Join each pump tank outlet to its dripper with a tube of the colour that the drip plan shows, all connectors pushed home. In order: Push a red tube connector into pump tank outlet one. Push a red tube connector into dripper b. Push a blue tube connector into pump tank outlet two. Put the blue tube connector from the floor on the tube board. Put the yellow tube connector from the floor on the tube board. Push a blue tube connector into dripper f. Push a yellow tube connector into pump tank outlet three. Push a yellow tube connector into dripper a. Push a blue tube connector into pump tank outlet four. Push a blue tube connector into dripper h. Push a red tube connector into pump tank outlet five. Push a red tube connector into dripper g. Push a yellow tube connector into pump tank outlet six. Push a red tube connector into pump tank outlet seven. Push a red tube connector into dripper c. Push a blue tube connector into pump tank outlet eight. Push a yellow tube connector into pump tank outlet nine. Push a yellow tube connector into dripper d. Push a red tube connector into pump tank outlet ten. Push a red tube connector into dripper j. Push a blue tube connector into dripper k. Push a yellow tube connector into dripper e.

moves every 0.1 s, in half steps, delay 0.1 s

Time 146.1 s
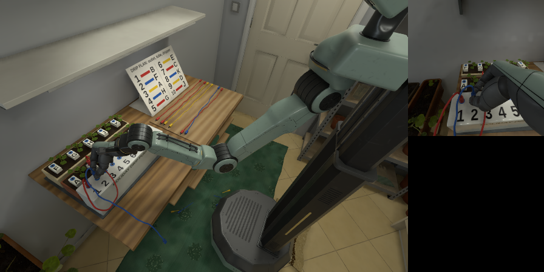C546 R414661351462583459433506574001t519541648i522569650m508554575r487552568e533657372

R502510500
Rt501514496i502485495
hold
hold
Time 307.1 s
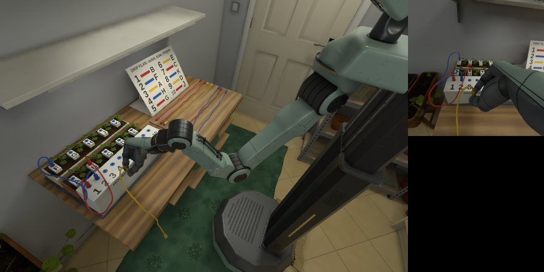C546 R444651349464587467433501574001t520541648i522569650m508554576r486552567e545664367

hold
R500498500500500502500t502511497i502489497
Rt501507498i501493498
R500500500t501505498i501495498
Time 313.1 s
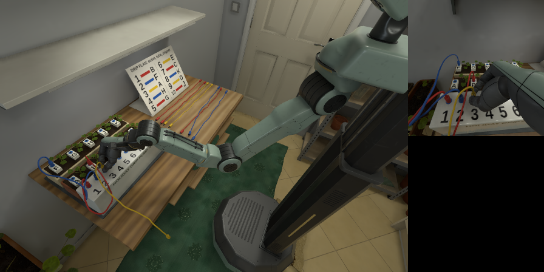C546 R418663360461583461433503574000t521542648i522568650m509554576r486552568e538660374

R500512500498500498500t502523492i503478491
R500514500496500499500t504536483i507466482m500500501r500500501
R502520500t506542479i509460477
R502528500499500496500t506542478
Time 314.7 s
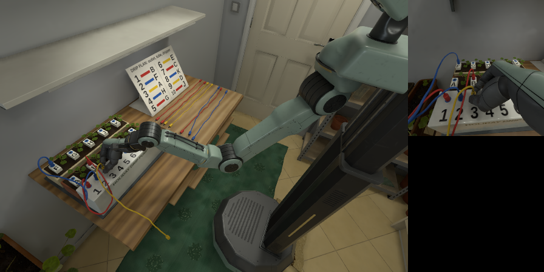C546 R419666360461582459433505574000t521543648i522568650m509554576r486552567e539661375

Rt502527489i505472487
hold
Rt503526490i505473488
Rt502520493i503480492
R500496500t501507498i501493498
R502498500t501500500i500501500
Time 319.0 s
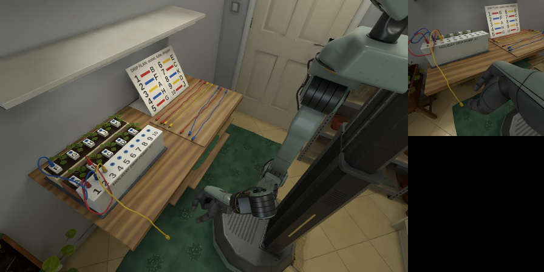C546 R509685325448580471467513594014t519533649i521580650m508552589r486548580e595684372

R498596498500514482500
R498600498504512479500
R498600498508514478500
R497600496510514479500
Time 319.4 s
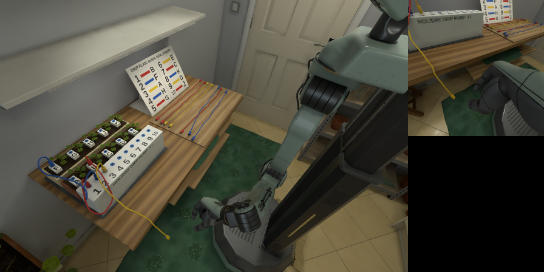C546 R509708325458588478480514597014t519533649i521580650m508552589r486548580e593683371

R497600496508514482500
R498600498506510489500
R500594500503504495500
R502556502502502498500
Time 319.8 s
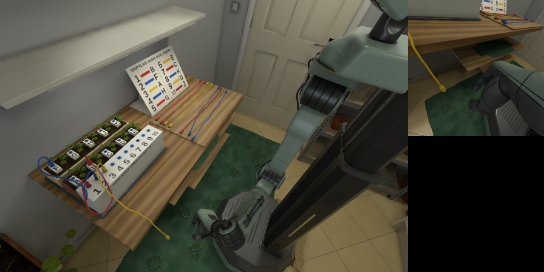C546 R509730324464592486489510599014t519533649i521580650m508552589r486548580e591683369

hold
hold
hold
R469506496502496502500
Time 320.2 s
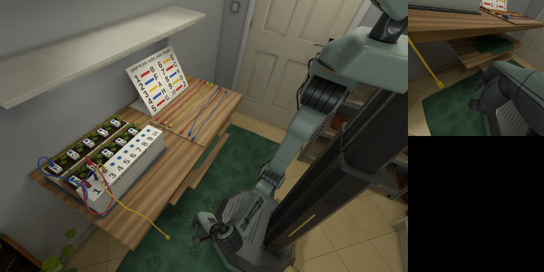C546 R509732325465593487490510599014t519533649i521580650m508552589r486548580e590683369

R439512492505492505500
R429514491508490507500
R429512491508490507500
R430510490508492507500
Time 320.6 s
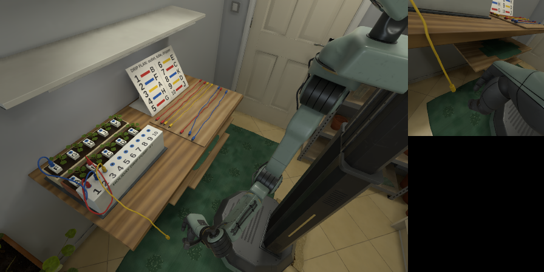C546 R494735323462592489483505598014t519533649i521580650m508552589r486548580e583680363

R435510491506492507500
R460508494
R487502499
hold
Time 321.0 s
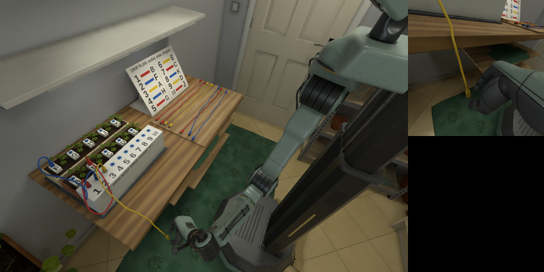C546 R485737322460591490479502598014t519533649i521580650m508552589r486548580e578678359

hold
R489502498502500500500t500502500i500498500
R481506498
R479506498502498500500
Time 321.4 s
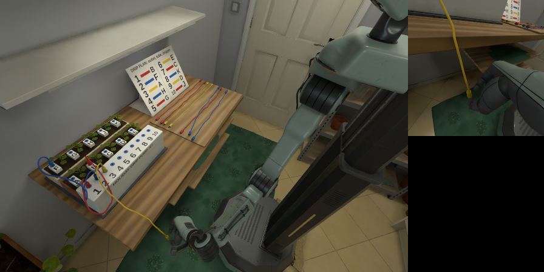C546 R483737321460591491479501598012t519534649i521578651m508552589r486548580e577677358

R481506498
R487502499
hold
hold
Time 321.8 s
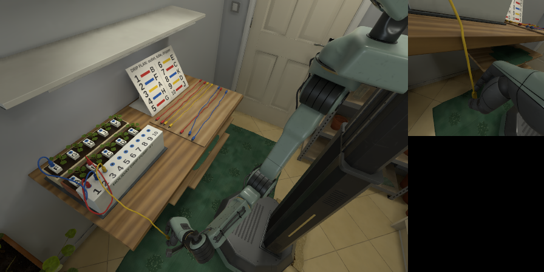C546 R480738321460591491478500598011t519535649i521578650m508552589r486548580e575676357

Rt500501500i500497500
Rt500505500i500494500
Ri501493500
Rt500505500i501493500
Rt500505500i501493500
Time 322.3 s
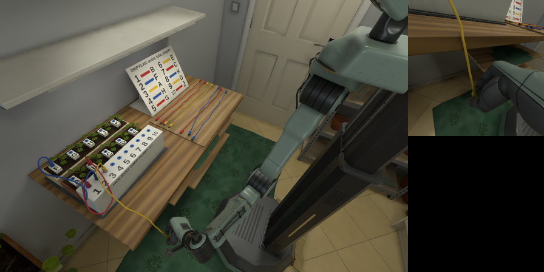C546 R480738321460591491478500598003t520539649i522571651m508552589r486548580e575676357

Rt500502500
Rt500504499i500495498m500500499r500500499
Rt501508497i501492496m500500496r500500497
Ri501493497r500500496
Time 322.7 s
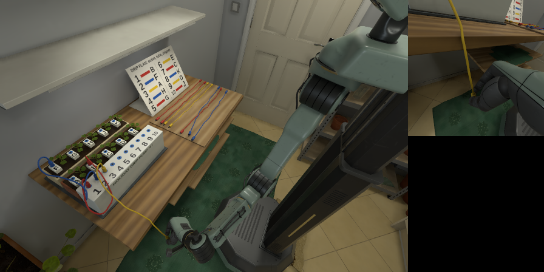C546 R481738321460591491478500598002t519540649i522568650m508552588r486548578e575676357

Rt501510497i501491497m500500496r500500496
Rt501509498i501491498m500500496r500500497
Rm500500496r500500497
Rm500500496r500501497
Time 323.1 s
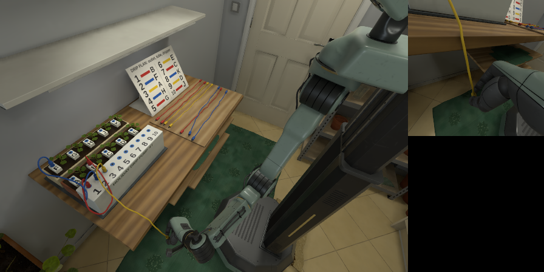C546 R481738321460591491478500598001t519540649i522568651m508553582r486548574e575676357

R500494500t502511497i502490496m500500496r500501497
R502460500500494502500t502515496i503486495m500500496r500501497
R506424499499486504500t502516495i503485495m500500497r500501497
R508402498497484505500m500501497
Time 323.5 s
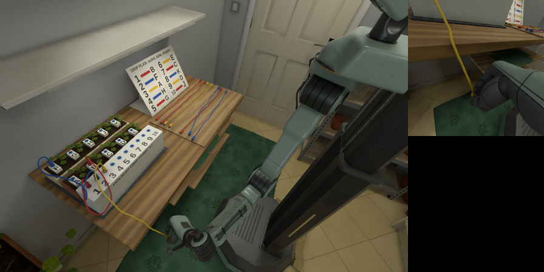C546 R481730321460591488473500596000t519541649i523568651m508553578r486550570e578678359

R506396501497482505500r500501498
R506394499497482507500
R506394499495482507500
R500392498495482507500
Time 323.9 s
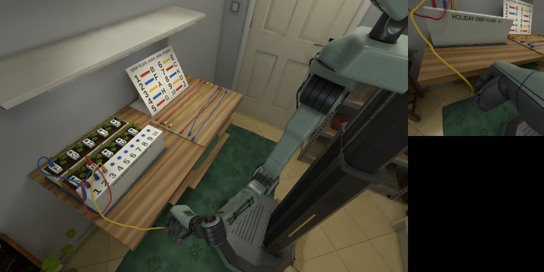C546 R483706320458588480460502592001t519541648i523568651m508554576r486551568e582680363

R494392501497482507500
R484394501497484505500
R474396503499484504500
R462398506499486504500t503514496r500501499
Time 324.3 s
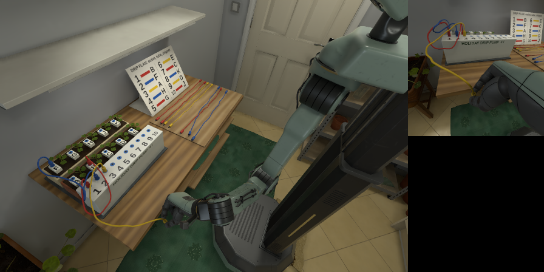C546 R479682320458586473448502586001t519541648i523568651m508554576r486551568e577678361

R457402507497488505500
R452404506497488505500
R450404506499488504500
R448404507499490504500
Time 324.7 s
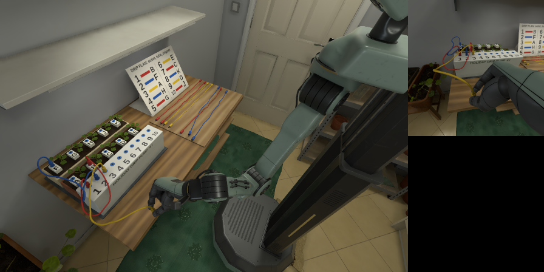C546 R469660322458585467440502580001t519541649i523568651m508554576r486552567e565672356

R449406509497490505500t504515496
R451406508497488505500
R451406508497488505500
R450406506499490504500
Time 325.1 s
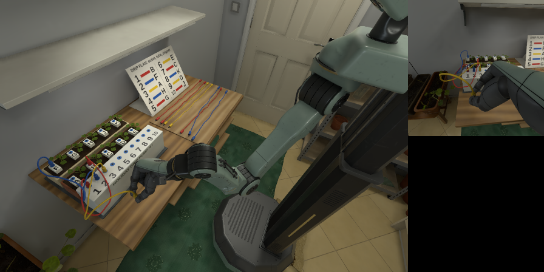C546 R458639323459583462433501575001t520541649i523568651m508554576r486552567e549662352

R450406506499490504500
R450404506497488505500
R451406508497488505500
R465434507
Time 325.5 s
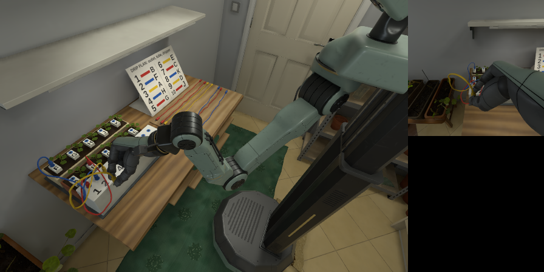C546 R446618324460581457427500569001t520541649i523568651m508554576r486552567e533648350

R486474503498498502500
hold
hold
hold
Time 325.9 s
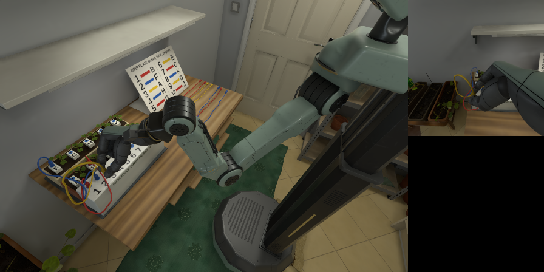C546 R445615325460581457427500568001t520541649i523568651m508554576r486552567e531645350

hold
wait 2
R502502502
hold
R500500500
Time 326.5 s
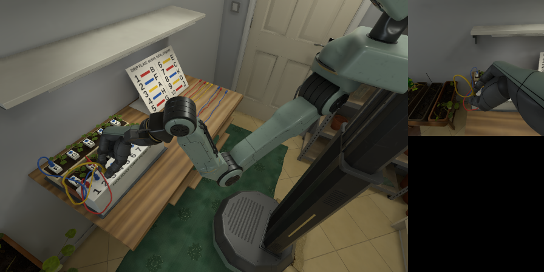C546 R445615325460581457427500568001t520541649i523568651m508554576r486552567e532646350

Rt504515495
B502500500
B510500500
B524500500
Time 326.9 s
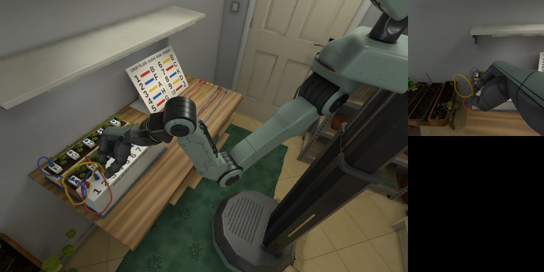C546 R444615325460581457427500568001t521541649i523568651m508554576r486552567e530646351

B537500500
B545500500
B546500500
B541500500
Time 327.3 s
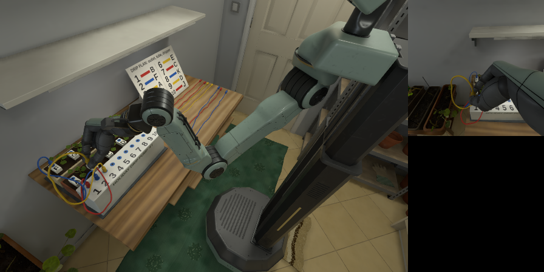C546 R426616335460581457427500568001t521541649i523568651m508554576r486552567e514646360

B530500500
B517500500
hold
hold
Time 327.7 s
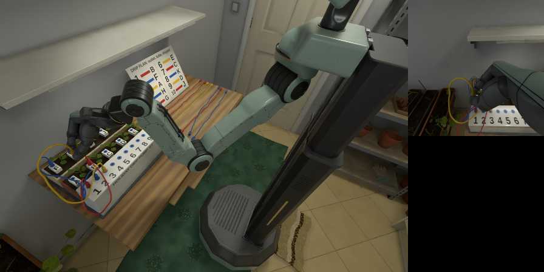C546 R419615339460581456427500568001t521541649i523568651m508554576r486552567e506646364

hold
hold
hold
hold
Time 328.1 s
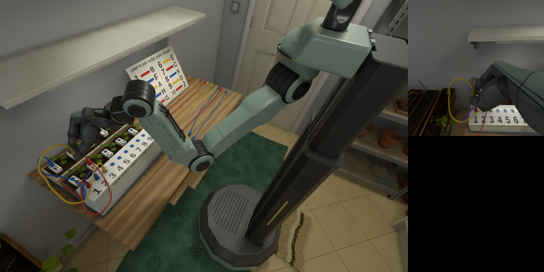C546 R419615338460581457427500568001t521541649i523568651m508554576r486552567e506646364

hold
hold
hold
hold
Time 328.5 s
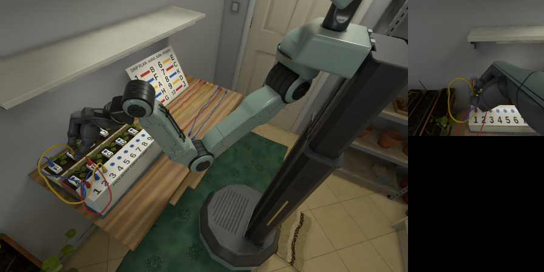C546 R419615338460581457427500568001t521541649i523568651m508554576r486552567e506646364

R474526503
R451550508
R439560511
R439560513
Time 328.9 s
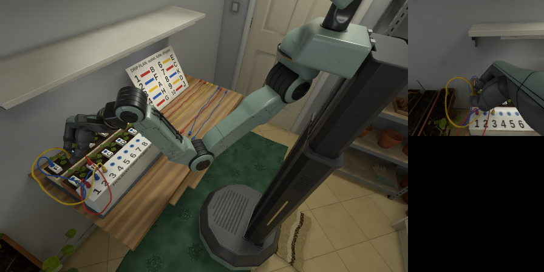C546 R411624340460581457427500568001t521541649i523568651m508554576r486552567e506648367

R448560515
R456558522
R463558528
R473558536
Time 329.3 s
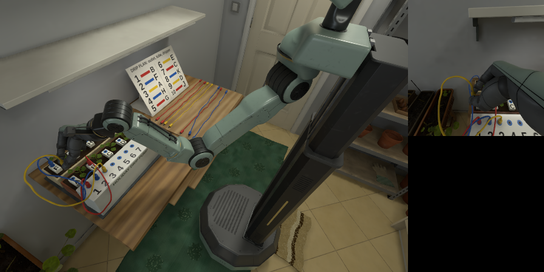C546 R400637344460581457426500568001t521541649i523568651m508554576r486552567e507651373

R484556540
R491554543
R495550544
R497550546
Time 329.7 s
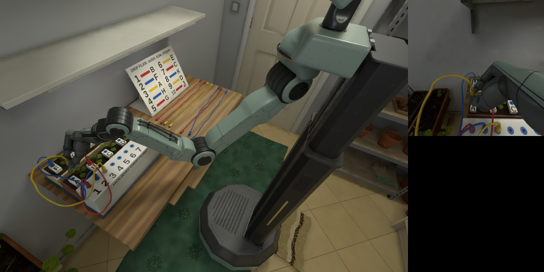C546 R398649353460581456426500568001t521541649i523568651m508554576r486552567e511657379

R497548546
R497544542
R499528525
hold
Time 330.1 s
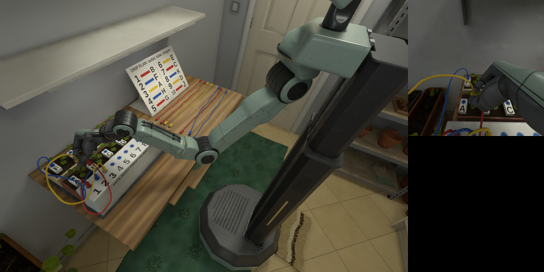C546 R397658362460581456426500568001t521541649i523568651m508554576r486552567e515662384

hold
hold
hold
hold
hold
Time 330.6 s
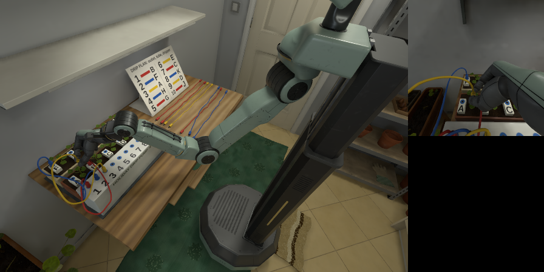C546 R397658361460581457427500568001t521541649i523568651m508554576r486552567e515662384

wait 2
R475506477
R452514455496500501500
R457532460
R477544476
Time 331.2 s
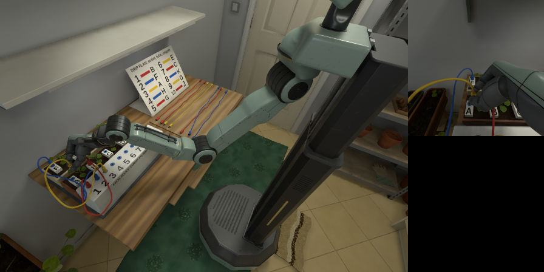C546 R390662355460580455426501568001t521541649i523568651m508554576r486552567e512658381

R492532491t500515495i502484494
R498520500
hold
hold
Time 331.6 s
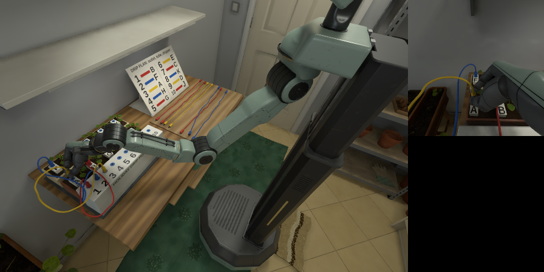C546 R389666353459580456427501568001t518541649i523568651m508554576r486551566e512658381

R500506502
hold
hold
R500506502
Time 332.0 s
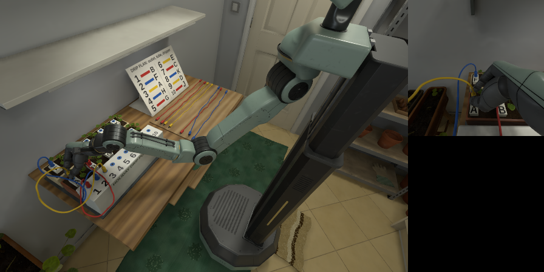C546 R389666353459580456427501568001t518541648i523568651m508554576r486551566e512658381

R498514502
R499520504
R501518504498500498500
hold
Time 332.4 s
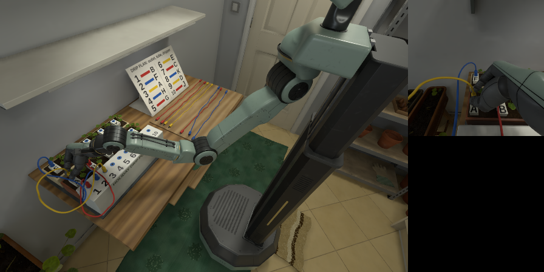C546 R389668353460580456427501568001t518541648i523568651m508554576r486551566e513659381

hold
hold
R501510504t503517495i502482493
R501512504t503519494i502480492
R501512504t503520494i502479492
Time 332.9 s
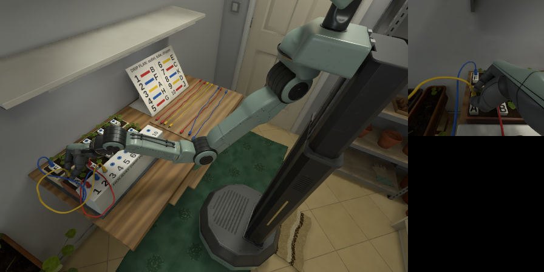C546 R389668353460580456427501568000t518541649i522568651m508554576r486551566e513659381

R501512504
hold
hold
R500512502500500498500
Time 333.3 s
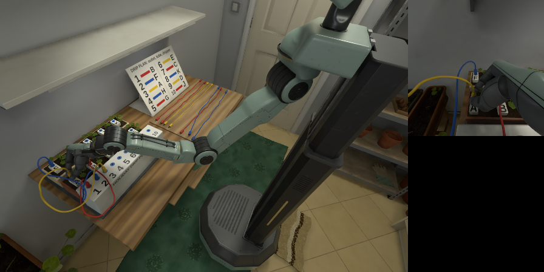C546 R389669353460580455427501568001t518541649i522567651m508554576r486551566e513659381

Rt504528490i505472488m500500501r500500502
R500512502497500496500t507541481i509460478
R501514504t508546477i510456474
R501520504499500496500
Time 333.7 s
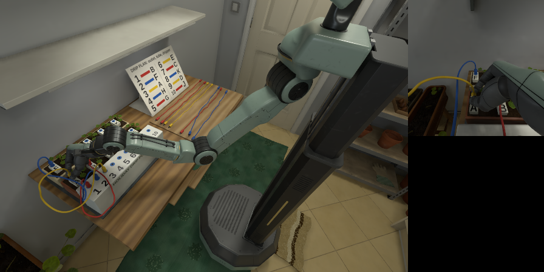C546 R389669353461580455427502568000t518541649i522567651m508554576r487551568e512659381

R500532502m500500499
R502544502501500494500i510455473
R504552501
R504552501501500494500
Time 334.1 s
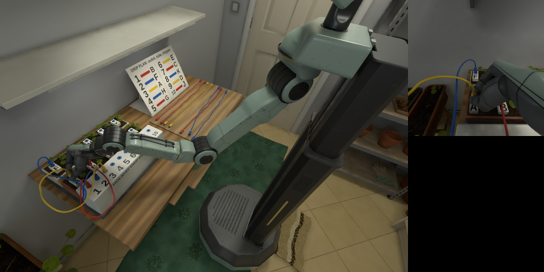C546 R389671353462581455427503568000t519542648i522567651m508554576r487551568e512658381

R504538501
R500518502500500498500
R500504502498500500500
R500502502
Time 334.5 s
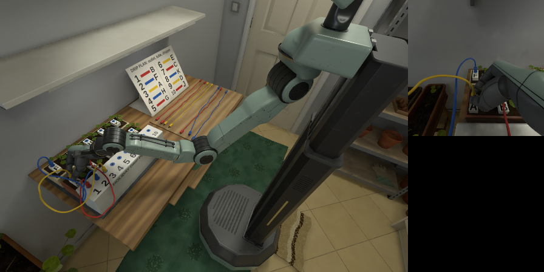C546 R389671353461580455427503568000t518542648i522567651m508554576r487551568e513659382

R500502502500500500500
hold
hold
R500498502t507543479i509457476r500500499
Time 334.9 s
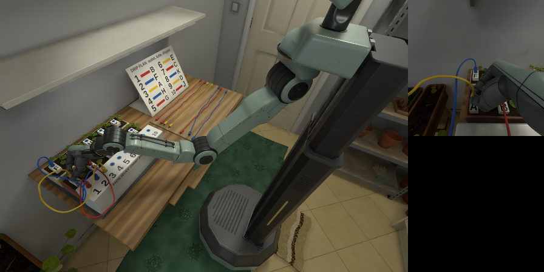C546 R389671353461580454427503568000t518542648i522567651m508554576r487551568e513659382

R500492502t506539482i508461479
Rt506536485i507464482
Rt506534487i507466484
Rt506532487i506467485
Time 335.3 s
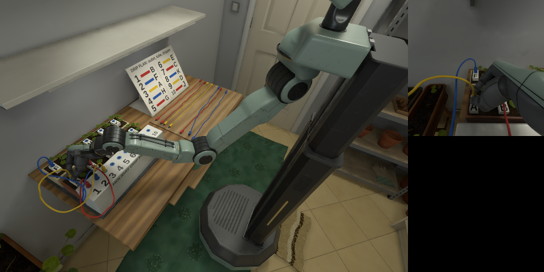C546 R389671353462580454427504568000t517542649i522567651m508554576r487551567e512659381

Rt506531488i506468486
Ri506469486
R500496502t505524492i504477490m500500502r500499503
R500498502t504513497i502489496m500499509r500499506
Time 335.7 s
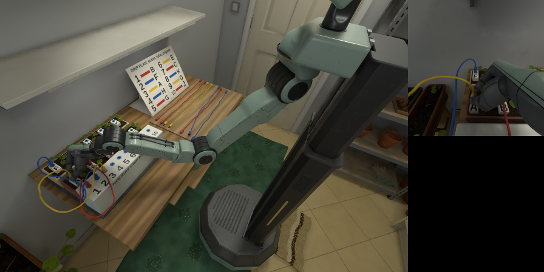C546 R388671353462580454427504568000t517541649i522567651m508554576r487551568e512659382

Rt503501500i500503499m500499508r500497511
Rt503497499i499508499m500499510r500497509
Rt503494499i499510498m500500507r500499508
Rt503494499i499509499m500500504r500500505
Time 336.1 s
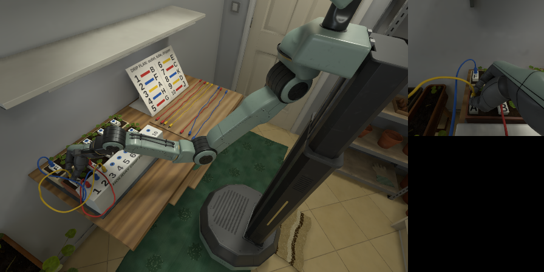C546 R388670354461580454427503568006t519538649i521574650m508552588r487548579e512659382

Rt501497500i499503501r500501504
R502500500i500500501
R507480505t499501500r500501501
R512458510i500499500r500500499
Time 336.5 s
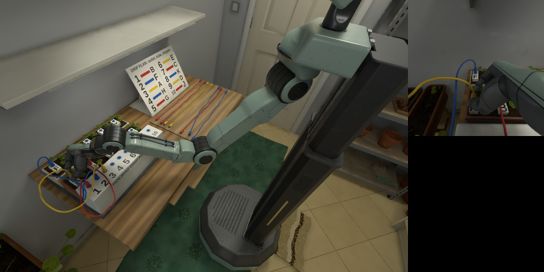C546 R389668354461580455427503568011t520535649i521578650m508552589r487549583e512659382

R523448513
R536446515r499500498
R549440520r500500498
R558434524502500500500
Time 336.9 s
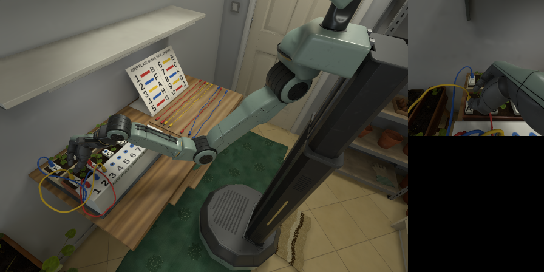C546 R397656357461580454427503568010t520535648i521577650m508552589r486549581e513660383

R562432532507504496500
R562434542512504491500t500501500i500497500
R562444552512504491500t500504500i501494500
R566458560511502494500i501494500
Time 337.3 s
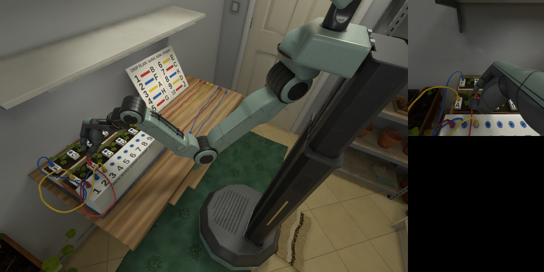C546 R411642367462584462429500571008t520537648i521574650m508552589r487548580e513659383

R571474565507500494500t500504500i501494500
R572484569503498495500t499503500i500495500
R574492568t500503500i500497500
R574498570502496498500t500504500
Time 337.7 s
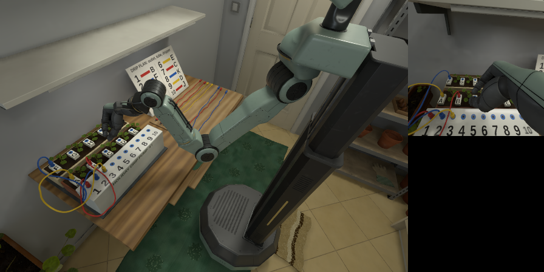C546 R427638381464586464429500570000t519541648i522568651m508552589r487548580e517664390

R574502570502494502500t500504500
R569502565501494504500t500503499i501495498r500500499
R543500540500498502500t500501500i500500499
R515500513i500501500
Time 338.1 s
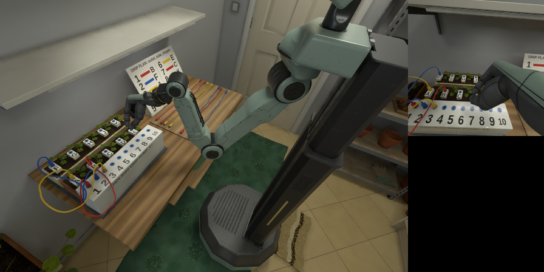C546 R441637394463585463427497568000t520545648i522565649m508552589r487548579e524669398

hold
hold
hold
hold
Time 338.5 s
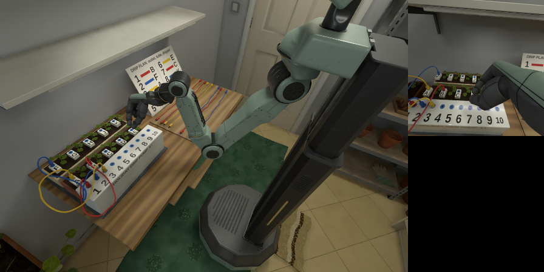C546 R441638394463586464427498568000t520544648i522567650m508552589r487548579e524669398

B496500500
B486500500
B473500500
R507496496500500502500 B461500500
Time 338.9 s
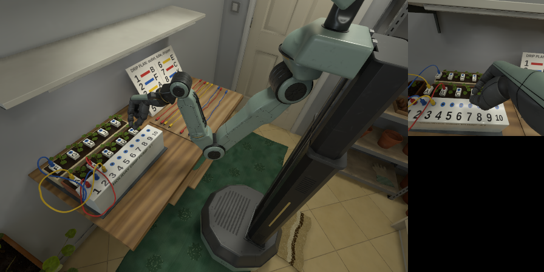C546 R445638392464586463427498568000t520545648i522567650m508552589r487548579e529669395

B453500500
B451500500
B456500500
B466500500
